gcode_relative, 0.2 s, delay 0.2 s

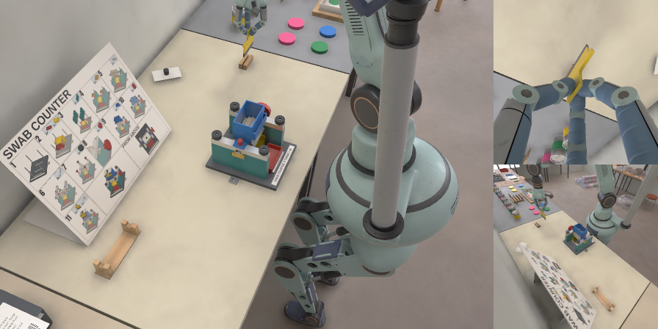R 395 -236 189, 2 2 -100, 100 0 2, 0, tips 0 -9 146, 5 5 145, -5 5 145. Base. Camera -44 876 1013, 23 -60 -77, -92 -39 2

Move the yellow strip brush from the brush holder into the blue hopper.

G91 G1 X-27.2 Y41.5 Z18.3 A0.5 B-0.8 C-0.1 S22.2
